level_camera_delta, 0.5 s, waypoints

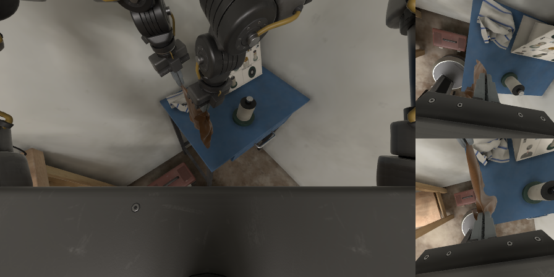R -10 358 308, -16 97 21, 81 0 59, 3. L -104 360 433, 14 98 10, 80 -18 58, 3. Base. Head 0 62. Camera 1441, 0 88 47, 100 0 0

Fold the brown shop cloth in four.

R500501499500499500501 L499502501499500501501 B500500499
